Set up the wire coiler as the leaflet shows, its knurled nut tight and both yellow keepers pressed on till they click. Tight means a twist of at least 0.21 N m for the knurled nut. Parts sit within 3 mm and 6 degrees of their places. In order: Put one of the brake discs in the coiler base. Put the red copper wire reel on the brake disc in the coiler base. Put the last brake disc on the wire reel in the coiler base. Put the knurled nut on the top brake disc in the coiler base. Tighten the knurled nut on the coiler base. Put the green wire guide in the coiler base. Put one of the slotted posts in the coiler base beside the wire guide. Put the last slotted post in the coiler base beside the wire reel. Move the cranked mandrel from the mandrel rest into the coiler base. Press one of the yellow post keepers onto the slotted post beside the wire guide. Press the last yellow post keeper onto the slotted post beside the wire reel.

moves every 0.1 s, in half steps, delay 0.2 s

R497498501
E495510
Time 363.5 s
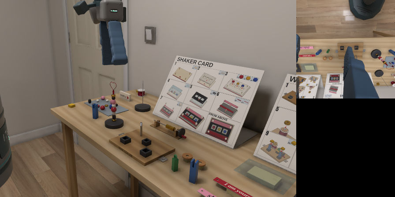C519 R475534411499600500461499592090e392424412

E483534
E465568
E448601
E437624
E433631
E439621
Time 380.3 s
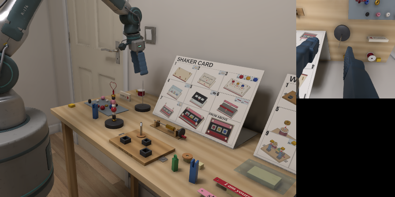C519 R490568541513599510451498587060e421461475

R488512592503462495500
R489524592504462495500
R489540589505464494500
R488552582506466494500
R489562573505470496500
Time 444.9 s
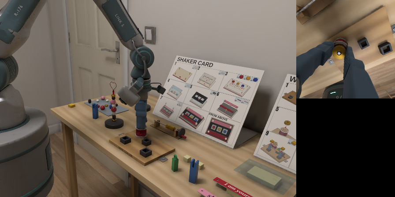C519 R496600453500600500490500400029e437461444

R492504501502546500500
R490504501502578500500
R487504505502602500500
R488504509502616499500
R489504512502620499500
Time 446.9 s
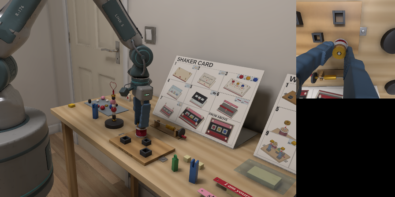C519 R494600460498600501473499596029e437461447

R513504491498586498500
R511504489498586498500
R507504488498584499500
R506504487499578498500
R507504487497570499500
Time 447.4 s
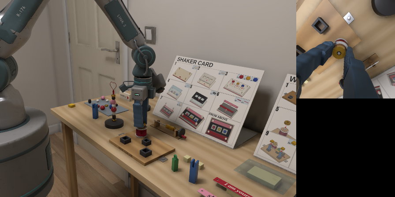C519 R497600460500600501543499590029e438462447

R503504488497552500500
R500504489
hold
hold
R499504489500516500500
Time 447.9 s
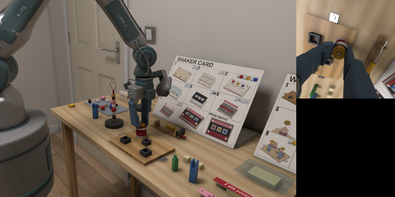C519 R498600459500600501574500567029e439462447

R499504489500526500500
R500504487497532500500
R499504489497532500500
hold
R497504489499510502500
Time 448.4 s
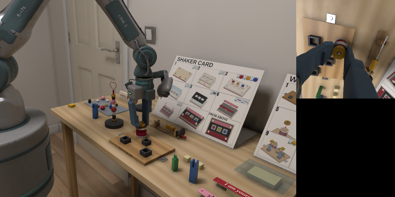C519 R499600459501600500585499553029e439462446

R496504491
hold
R498504492499504502511
R500504493
R503502495
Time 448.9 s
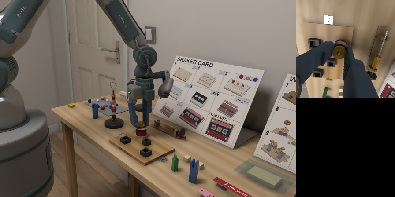C519 R499600458500600501587499550029e439462446

R502494497
R506480494498502499491
R512462479
R521452459500504500500
R532464435500506500500
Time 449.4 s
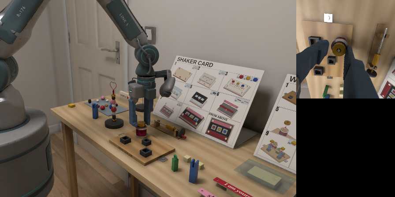C519 R500596456500600500587500549034e437461445

R540482419500506500500
R544496410500506500500
R543498410498506499500
R542498409498506499500
R541498413498506499500
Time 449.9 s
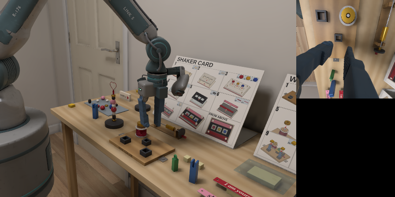C519 R512592434500600501590500544031e441463435

R540500417498506499500
R539502423498506499500
R534504427
R529506436498504499500
R521508452
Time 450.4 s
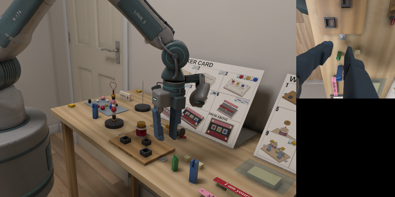C519 R521593415500600501592500540031e448469425

R516510468498502499500
R506504485
R500500496
hold
hold
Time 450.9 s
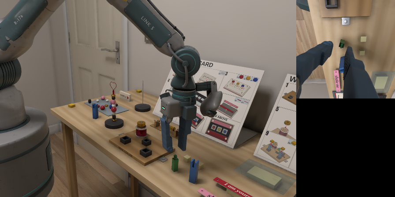C519 R525595407500600500592500539031e451472422

R497518501
R497538503
R495550502
R495546502
R496540500
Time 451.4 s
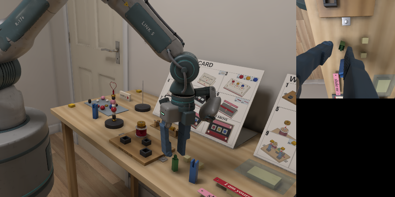C519 R525602407500600500592500539031e454475421

R494530499
R494516499
R494504499
hold
R496496500
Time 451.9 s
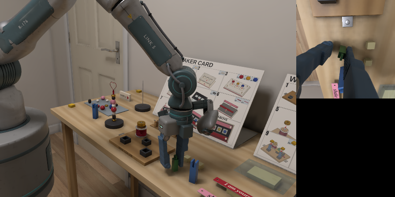C519 R524609407500600500592500539031e456478421

R497496501500500500470
hold
hold
hold
hold
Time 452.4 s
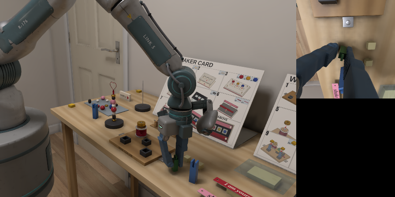C519 R524609407500600500592500539013e456478421

hold
R497494501
R497480501
R497464501
R498454499
R498458499
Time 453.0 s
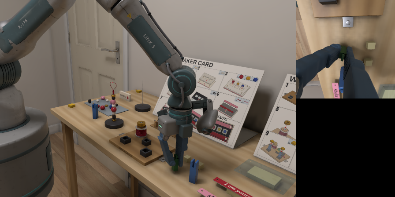C519 R524607407500600500592500539013e455476421

R498472499
hold
hold
hold
R487490520500496500500
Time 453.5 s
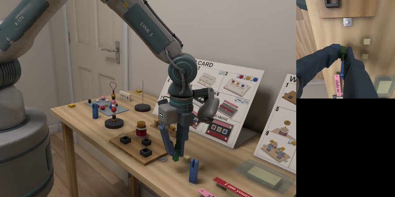C519 R524600407500600500592500539013e452474421

R474482541500490500500
R460476566499482497500
R451478581500478500500
R449484586500476500500
R450492584502476501500
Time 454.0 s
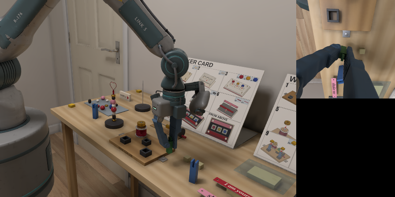C519 R516596421501600499586500550013e447468427

R453498576502478501500
R458502568502480501500
R469502552502486501500
R477504535502490501500
R487500518
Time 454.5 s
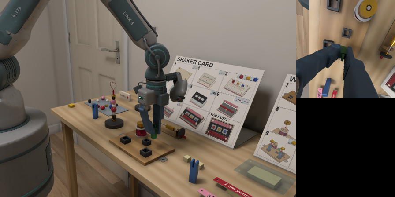C519 R506597438500600500577500564013e441463436

hold
hold
hold
R490504505
R482508511
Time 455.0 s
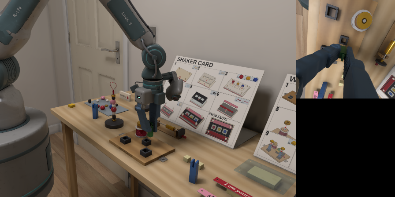C519 R505597440500600500576500565013e440462437

R481514513
R482518511500498500500
R489520506
R495518503
R497516500
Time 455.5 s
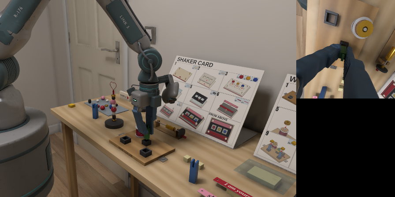C519 R502601442500600500575500566013e441463438

R497516500
R497512500
R497508500
R497504500
hold
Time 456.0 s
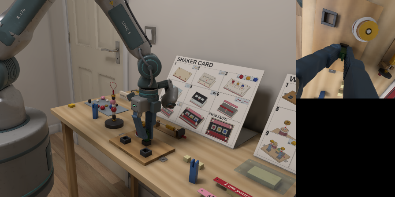C519 R502605442500600500575500566013e444465439

hold
hold
R499498501500500500511
hold
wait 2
R497496500
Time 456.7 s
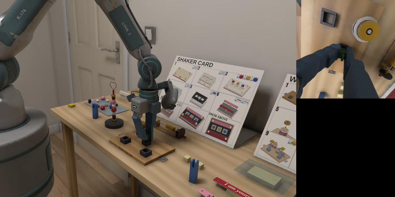C519 R502606442500600500575500566024e444465439

hold
R499490501
R500480503
R503458500499500499510
R505430494
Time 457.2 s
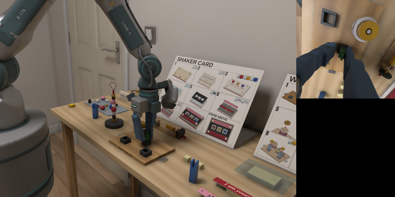C519 R502604442500600500575500566024e443465439

R520426475500496500500
R539448444500490500500
R558474420500486500500
R565486410500486500500
R563490411500486500500
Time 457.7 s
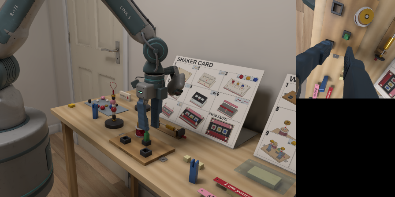C519 R510591432500600500571500570034e440462434

R561494414497486500500
R559496416497486500500
R555500423499486498500
R550500429499488498500
R544502436499490498500
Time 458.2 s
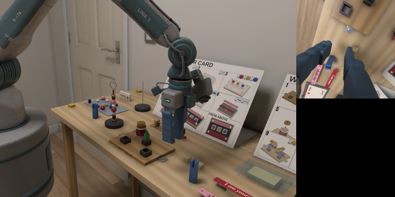C519 R527590408500600501561500579034e449471423

R538502447499492498500
R528502460499494498500
R516500477499496498500
R506498491
hold
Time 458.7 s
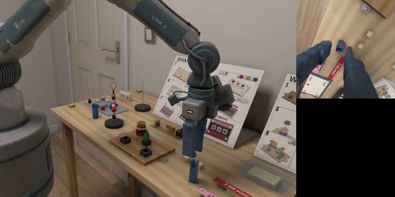C519 R535591397500600500556500583034e455478417

hold
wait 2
R496510501500498500500
R497524499
R497540499500498500500
R498546501
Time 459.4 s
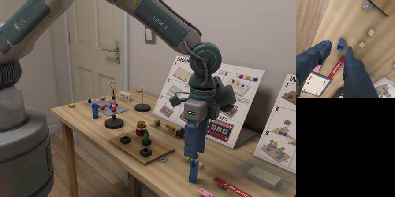C519 R535594397500600500555500583034e456479416

R496548500
R496546500
R496534498
R496520498
R496506498
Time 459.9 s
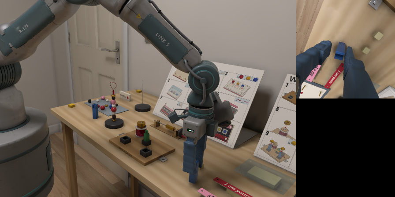C519 R535606396500600500555500584034e461485415

R496498498
hold
R497496499
R496496500500500500466
hold
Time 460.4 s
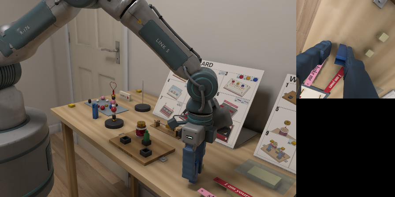C519 R535607396500600500555500584034e461485415

R498496501
hold
hold
hold
R498494501
R498480501
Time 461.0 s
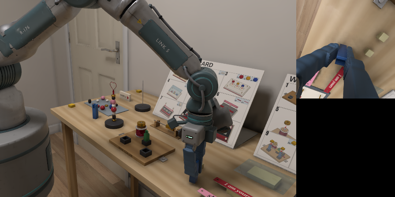C519 R535607396500600500555500584017e461485415

R498464501
R496454500
R496458500
R497472499
R498488501
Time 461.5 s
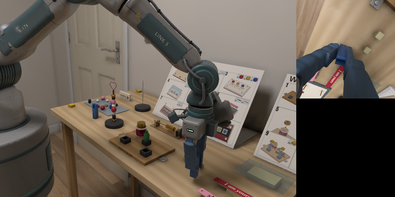C519 R535600396500600500555500584017e458481415

hold
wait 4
R497496502
hold
hold
hold
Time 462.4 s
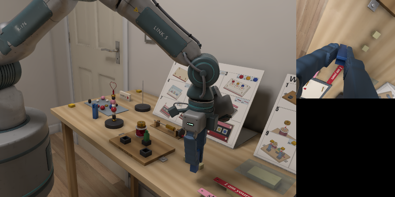C519 R535598396500600500555500584017e458481416

R488494508500492500500
R480490517500482500500
R472484527499470498500
R466482533500464500500
R462484536500462500500
R462486535500460500500
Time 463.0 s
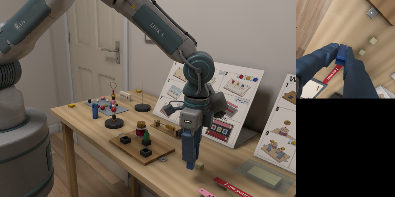C519 R531596400501600500541500591017e454476418

R463486535500460500500
R461488536500460502500
R462492537500462502500
R463496536500462502500
R463498535500460500500
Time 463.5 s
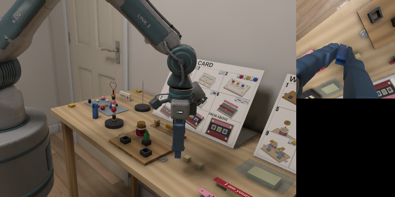C519 R522594409500600500507500600017e448469423

R462496534500460500500
R459496535500462500500
R462496535500462500500
R461500535501460502500
R462500535501460503500
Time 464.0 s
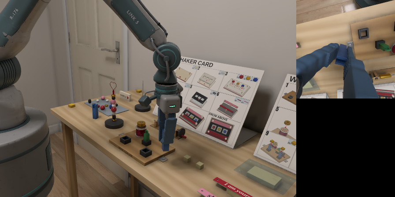C519 R512594418500600500472500596017e442464428

R463502536500460500500
R464500535500462500500
R469500530500468500500
R476502522500476500500
R486500511
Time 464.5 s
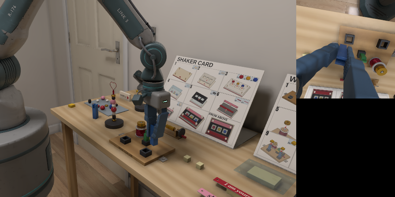C519 R503595428500600500438500579017e438460432

R493498505502496501500
hold
R497498500500500500500
hold
hold
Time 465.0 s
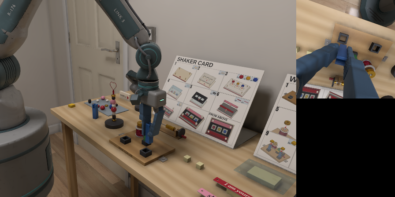C519 R501595429499600501434499575017e437460432

R493502493
R486508485
R485514481
R486518482
R491520489
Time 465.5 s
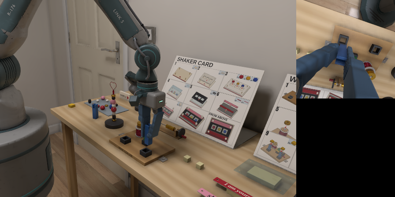C519 R500596427500600500434500575017e437460431

R494518497
R496516502
R496516502
R497514500
R499508501
